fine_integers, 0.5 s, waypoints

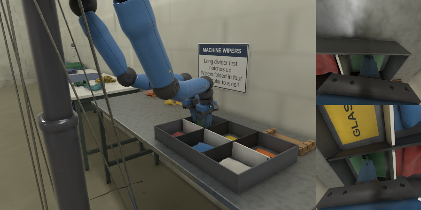R 570 -28 69, 17 6 -98, -98 8 -16, 3. L 578 75 67, 14 -23 -96, 98 -7 16, 2. Base. Camera -207 -838 512, 49 82 -29, 85 -52 -5
57049,-2762,6864,-20229,21776,-1030,279,57756,7523,6740,21219,19352,-802,223,0,0,0

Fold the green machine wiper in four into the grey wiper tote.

56822,-2803,6551,-20240,21783,-998,0,57553,7578,6471,21218,19366,-902,0,-5,-11,-1
